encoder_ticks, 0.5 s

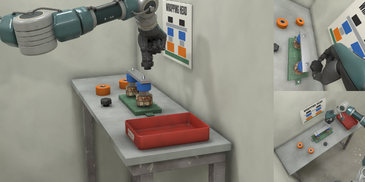R joints 77 81 -66 80 109 -71 -40, 521 -461 166, 0 0 -100, 81 59 0, 17, tips 16 24 124, 15 67 125, 7 45 63, -10 43 56, -22 42 51. Torso joints 634. Base. Camera -348 -1557 455, 58 77 -26, 80 -61 -3
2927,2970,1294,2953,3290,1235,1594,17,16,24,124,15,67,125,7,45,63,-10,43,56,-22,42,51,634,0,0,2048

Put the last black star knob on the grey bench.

2885,2984,1204,2903,3219,1423,1755,1,17,45,118,19,44,118,7,45,63,-11,44,55,-21,42,51,633,0,0,2048
